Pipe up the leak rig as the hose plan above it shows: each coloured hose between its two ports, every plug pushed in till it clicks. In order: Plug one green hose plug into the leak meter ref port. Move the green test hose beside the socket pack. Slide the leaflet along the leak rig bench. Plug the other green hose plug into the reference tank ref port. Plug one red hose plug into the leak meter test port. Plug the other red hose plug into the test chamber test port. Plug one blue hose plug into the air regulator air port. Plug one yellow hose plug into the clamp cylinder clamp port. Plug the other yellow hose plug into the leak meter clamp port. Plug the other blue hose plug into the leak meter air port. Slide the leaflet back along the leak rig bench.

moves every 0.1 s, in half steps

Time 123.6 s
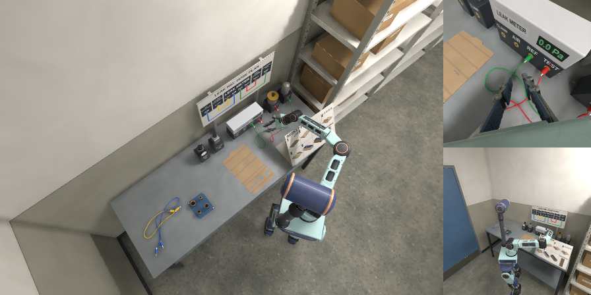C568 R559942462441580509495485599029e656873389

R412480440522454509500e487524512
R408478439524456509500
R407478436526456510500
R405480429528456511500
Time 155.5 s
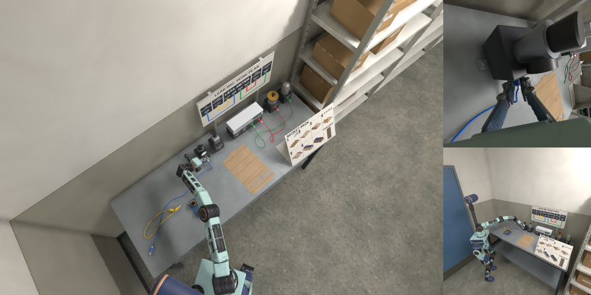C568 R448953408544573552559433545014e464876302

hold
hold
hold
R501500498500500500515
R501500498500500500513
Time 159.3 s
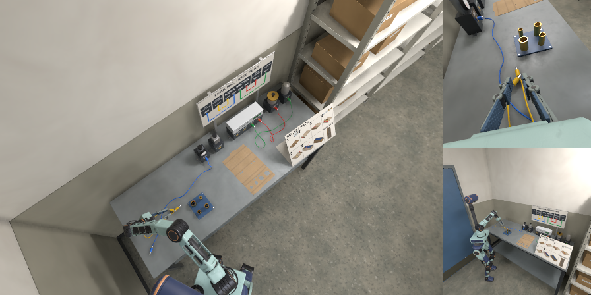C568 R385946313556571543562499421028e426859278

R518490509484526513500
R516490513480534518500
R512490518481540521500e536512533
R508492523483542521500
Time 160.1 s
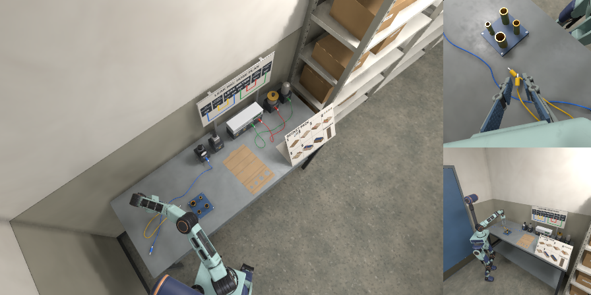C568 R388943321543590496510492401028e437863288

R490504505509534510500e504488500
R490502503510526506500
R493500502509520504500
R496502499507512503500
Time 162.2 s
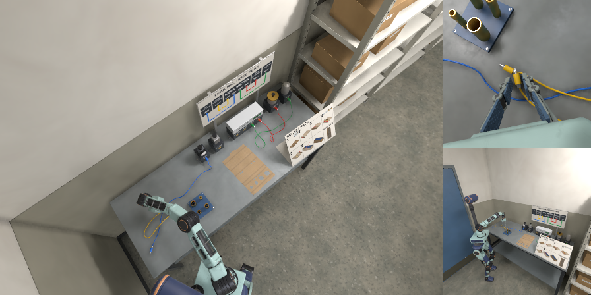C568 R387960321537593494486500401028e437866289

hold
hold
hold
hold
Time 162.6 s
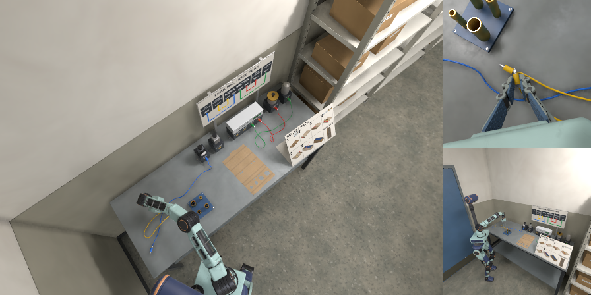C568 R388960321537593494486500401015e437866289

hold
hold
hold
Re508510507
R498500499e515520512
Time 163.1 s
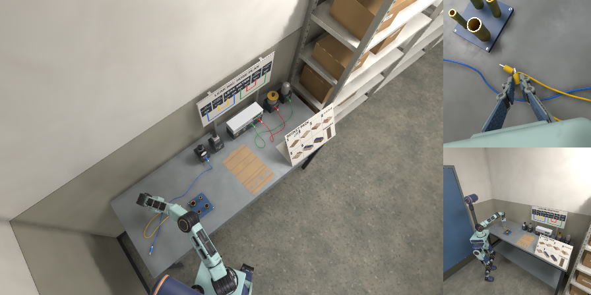C568 R387960321537593495486500401015e438867290

Re514526514
Re514528514
R501498498e518526514
R502478501
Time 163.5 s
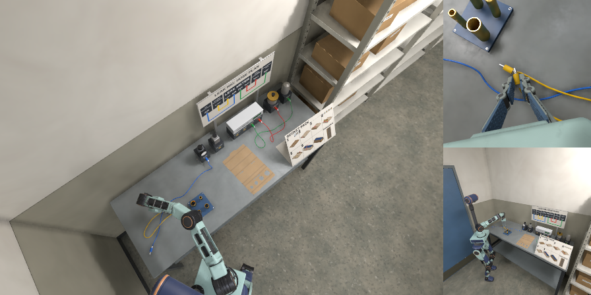C568 R387959321537593494486500401015e441873293

R499450502501498498500
R496420509504486491500
R494402521506472483500
R491400529507462477500
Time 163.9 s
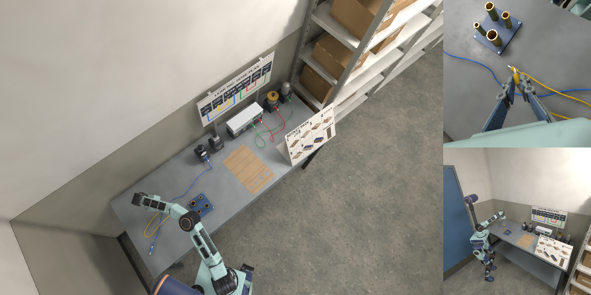C568 R387944323542591501496503400015e437866289

R490404531508456473500
R490410531511454472500
R493410529511454472500e465476463
R493404525511454472500e481468467
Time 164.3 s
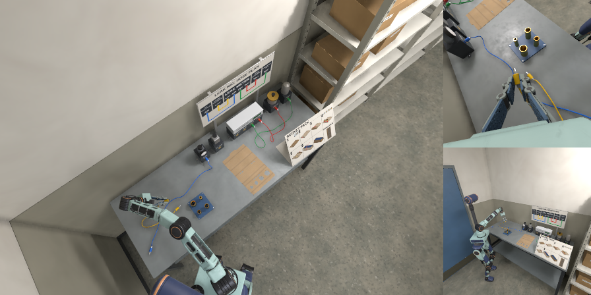C568 R385923330555580523531506405015e427861280

R491400522513452473500e492454471
R492390516512452475500e506440472
R496378509511454476500e520428476
R499374502511458478500
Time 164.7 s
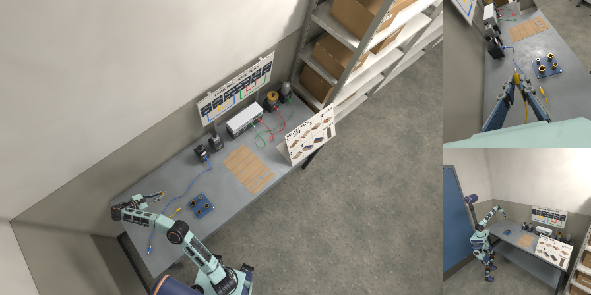C568 R383903333557568547560505420015e428848274

R500370494509460482500
R503372486508462484500
R506372483508462486500e556418466
R507376481507460488500e567422466
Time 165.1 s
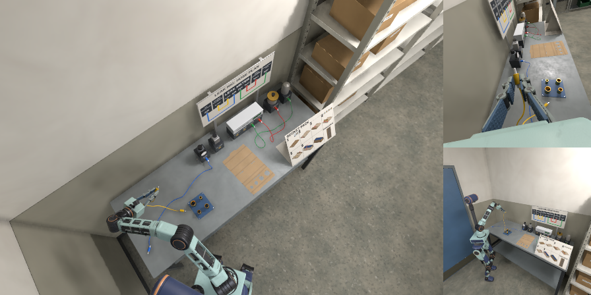C568 R384874331547556568582501442015e439829267

R510374480504458489500e578420459
R513376477503454493500e592418450
R513382477501452496500e605420438
R514398482503452499500e604432431
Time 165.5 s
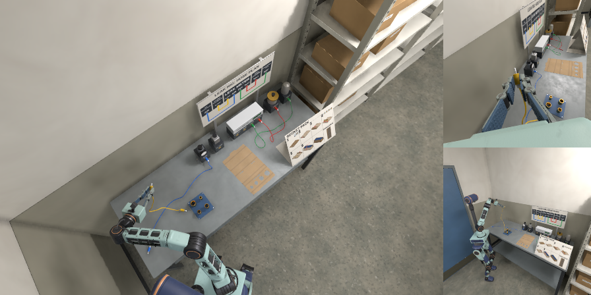C568 R386847327525551582596496473015e459811256

R508418484502456501500e597446426
R505432487501460503500e581458424
R504440491501470503500e558470432
R503448493503478503500e539480444
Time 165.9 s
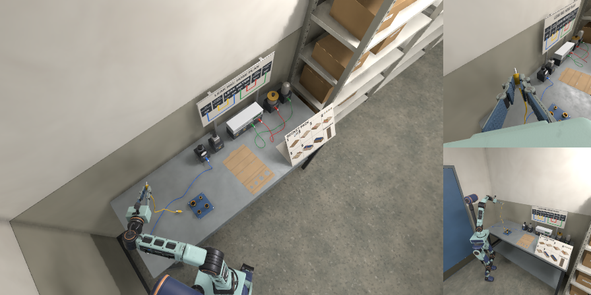C568 R388828323496550587600497507015e476802240

R500450496502482505500e530484445
R501448496500482504500e519486439
R501430496501482503500e515492461
R503412499503486503500e515498495
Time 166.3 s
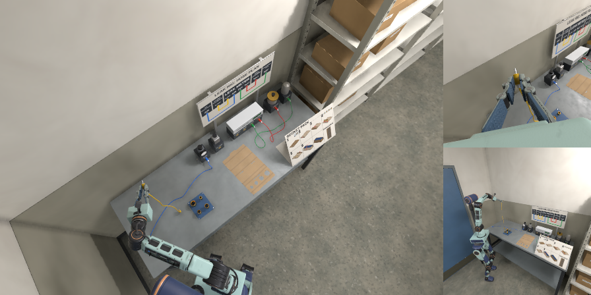C568 R388818322484549586598499519015e481799229

R518412515
R535428533
R553446552500502500500
R570464568500506500500
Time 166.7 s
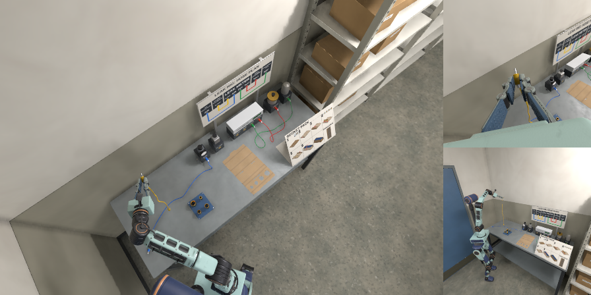C568 R395800328479548585597500524015e483800234

R585482580500508500500e529508530
R588496583500510500500e535510533
R588502583500510500500e533512532
R588504583500508500500
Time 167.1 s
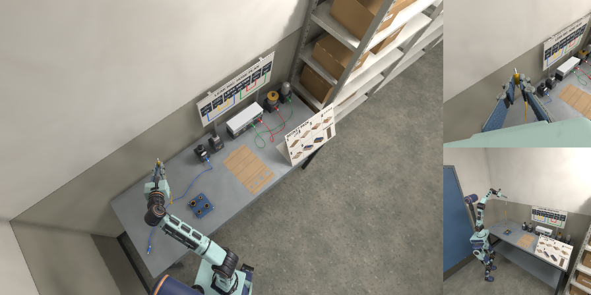C568 R411797344484549586598501518015e490802241

R590504584500508500500
R590502584500510500500
R588502583500510500500e521520547
R586504583500508500500
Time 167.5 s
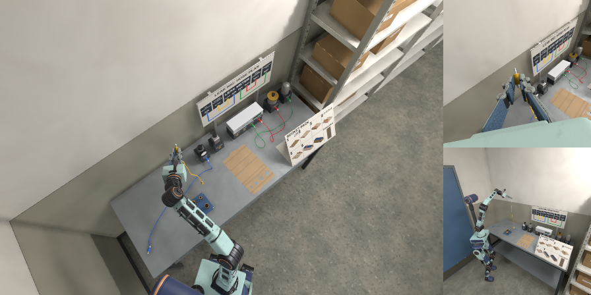C568 R433798364490550586599501511015e495805249

R591510582498508499500
R591514576498508499500
R586522561500510500500
R579530545500508500500
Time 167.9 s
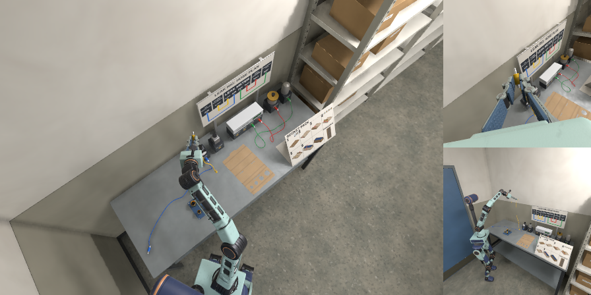C568 R453802380495551586600501505015e499810258

R571538527498506499500e537512504
R561546513496506499500e540508496
R548542504496504499500
R532536495496502500500
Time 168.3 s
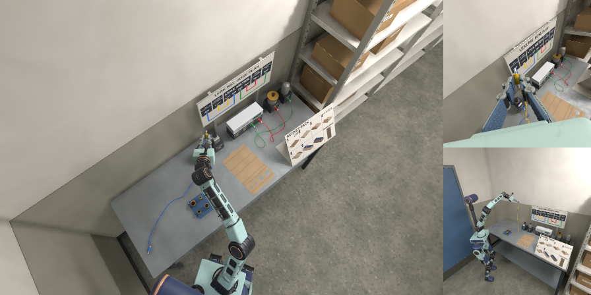C568 R466811385499553585600500501015e507812257

R527536491496502500500
R528540489
R535548486496502500500
R545560483494502500500
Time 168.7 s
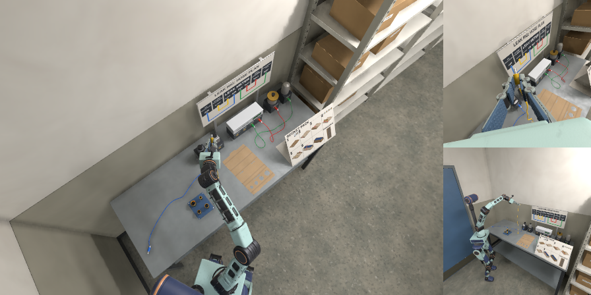C568 R473820382500555584600500500015e513811251

R550568481494502500500e544504470
R555574480491500501500
R557574481491500501500
R552572482491500501500
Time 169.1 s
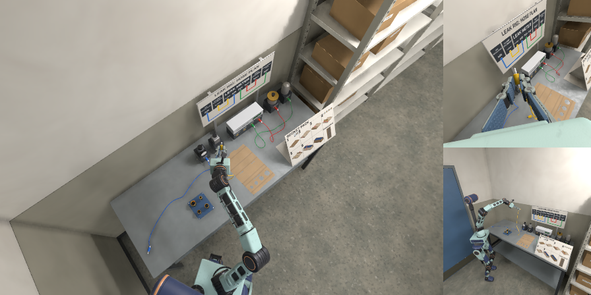C568 R485835378501559581600500499015e522812244

R544562485494500500500
R537548488494498500500
R531540491494498500500
R527540491494498498500e524514494
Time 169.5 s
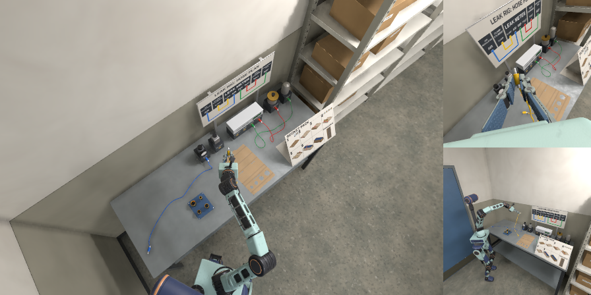C568 R493847375500562578600500500015e528814241

R531554493495498496500e527518497
R534574496491494495500
R529594507489488489500
R516610519488482480500
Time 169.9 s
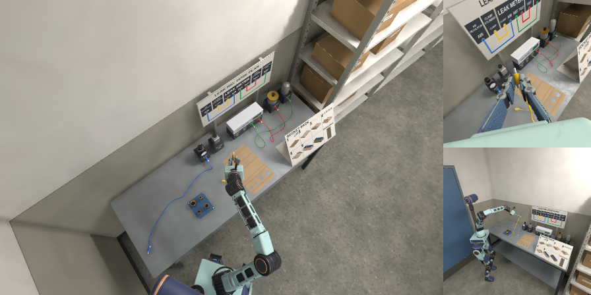C568 R500862375499567575600495505015e534819242

R492616531487478473500e507532560
R473612543487474467500e493536579
R459604551488472465500e478538590
R449598555490472464500e466542594
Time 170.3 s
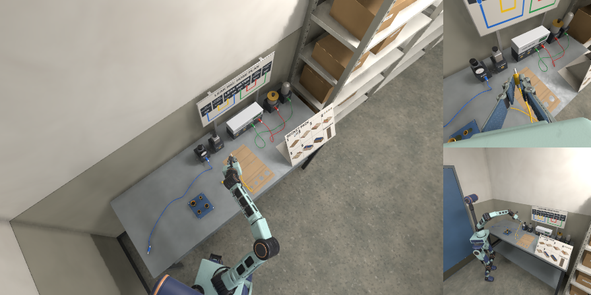C568 R495887384501574568593475525015e533827258

R444596558490472464500e457546595
R444596558492472465500e452550591
R452598552494476470500e454552581
R459600546494482476500e456556571
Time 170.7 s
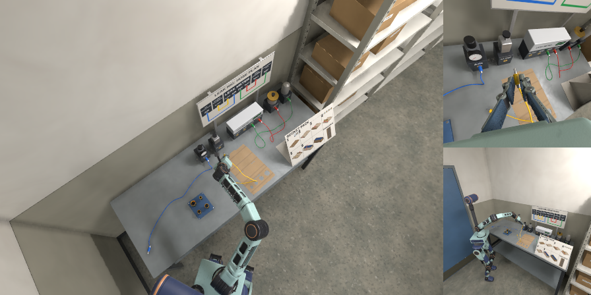C568 R484909396507577563577456545015e524838278

R466596538496488483500e462554558
R473586530497492490500e472550545
R481572523500496496500e481544533
R487560516501498498500
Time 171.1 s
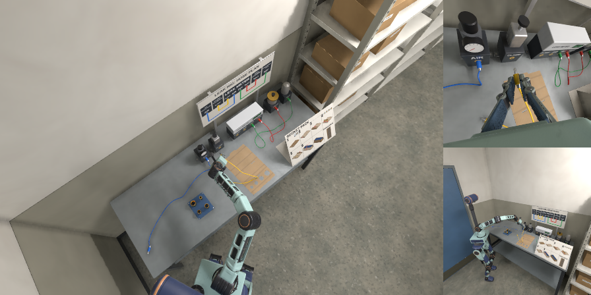C568 R479926402510579561570451552015e517850289

R491540512
R493526506
R497514501
hold
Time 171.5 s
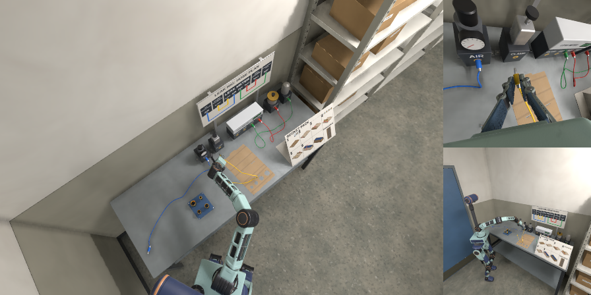C568 R477935405510578561570450552015e515853291

hold
hold
hold
R499500502
hold
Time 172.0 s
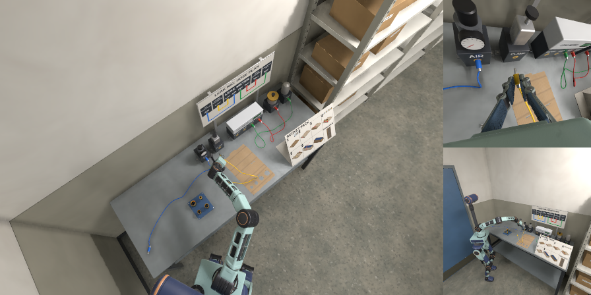C568 R477935405510578561570450552015e515853291

R497500501
hold
hold
hold
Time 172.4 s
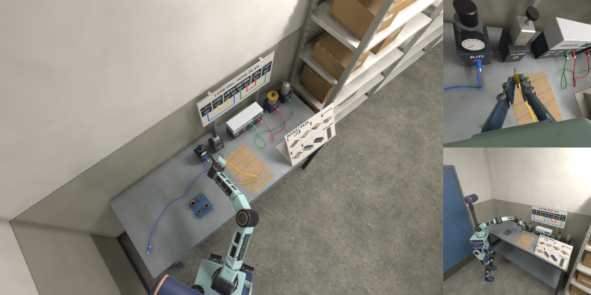C568 R476935405510578561570450552015e515853292

R506516511
R513534522499500497500
R515546527
R511544528
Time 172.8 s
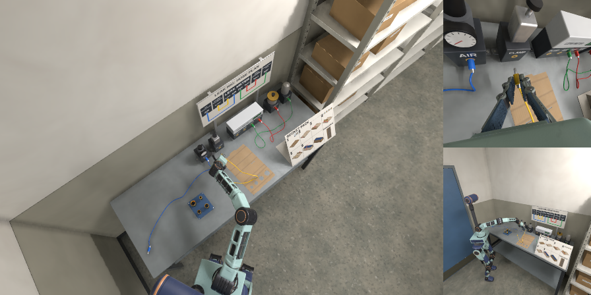C568 R479942409511579561569450552015e514858294

R498534533
R487528540502500501500
R487530538504500501500e477546521
R498534533
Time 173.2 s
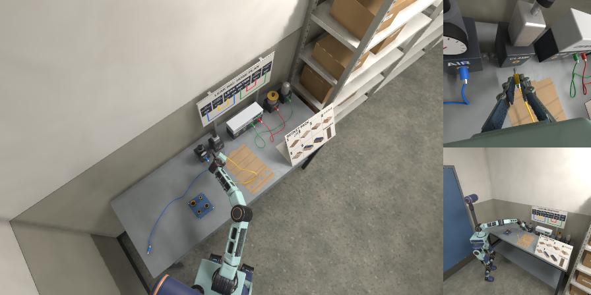C568 R477949417510578561570450552015e508868299

R506530524
R503520514
R502510505
hold
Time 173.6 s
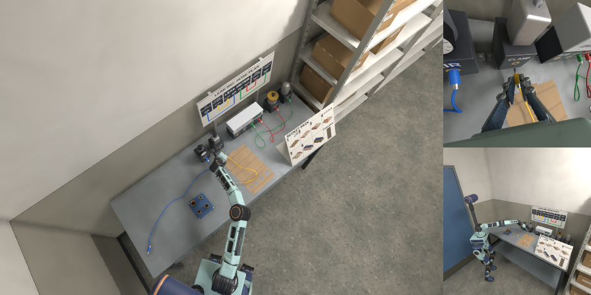C568 R478953420510578562570450552015e506873301

hold
hold
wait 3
R501500503
R502498507
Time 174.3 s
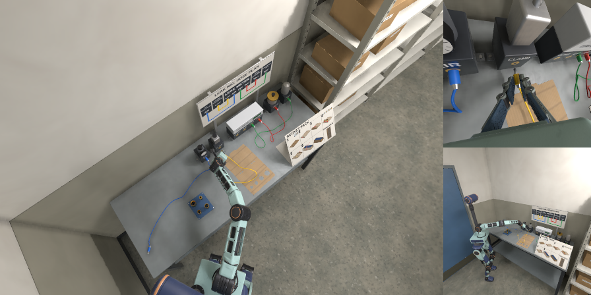C568 R478953420510578562570450552015e506873301

R500498511500498500500
R500498511
R498498510
R496500509
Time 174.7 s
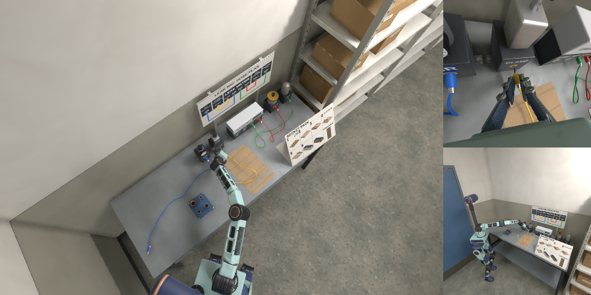C568 R478952422510578562569450552015e505875301

R494500510
R494500510
R492498510
R489498511
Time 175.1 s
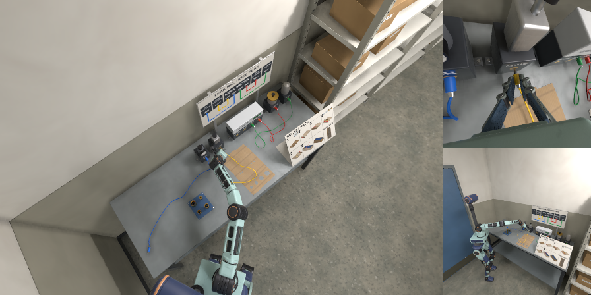C568 R478953424510579561569450552015e502877302

R488498515
R485500518
R499502502500500500500
R498500499502498501500
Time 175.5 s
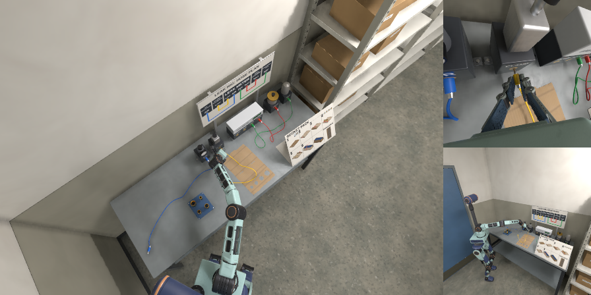C568 R478953424511579560569450552015e501877302

hold
hold
hold
R495500502502500501500
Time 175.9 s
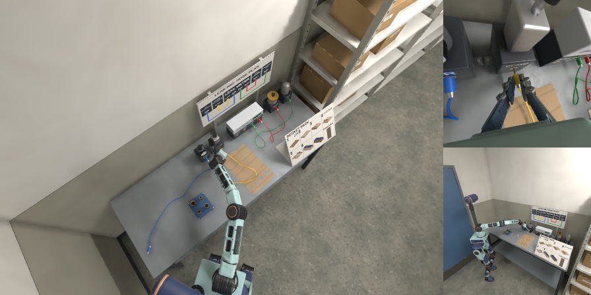C568 R478953424511579561569450553015e502876302

hold
R498498499502498501500
R500498496
hold
